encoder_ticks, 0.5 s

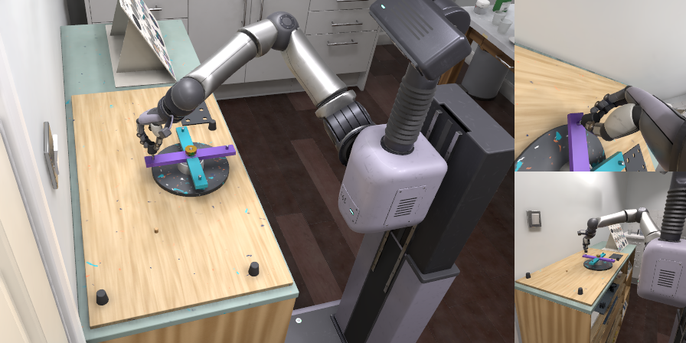R joints 148 51 31 107 -99 -71 90, 520 -291 112, 0 0 -100, 71 -71 0, 13, tips 12 25 104, 20 50 106, 5 51 105, -8 36 47. Torso joints 720. Base. Camera 620 656 898, -28 -69 -67, -95 30 9
3735,2629,2402,3261,922,1236,3072,13,12,25,104,20,50,106,5,51,105,-8,36,47,720,0,0,2048

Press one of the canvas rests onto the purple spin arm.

3732,2628,2396,3278,903,1243,3099,0,14,42,98,18,40,102,4,44,102,-8,36,47,720,0,0,2048
